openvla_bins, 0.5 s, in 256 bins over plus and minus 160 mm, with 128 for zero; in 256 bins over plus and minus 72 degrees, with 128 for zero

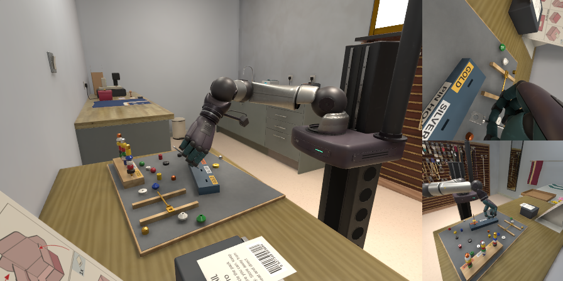R -66 64 661, -55 71 44, -1 52 -86, 0, tips 17 37 106, 20 51 108, 7 43 69, -10 41 61, -22 40 55. Base. Camera 334, -2 -96 -30

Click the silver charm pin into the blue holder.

140 126 149 127 107 138 0 128 128 128 128 128 128 128 128 128 128 128 128 128 128 128 128 128 128
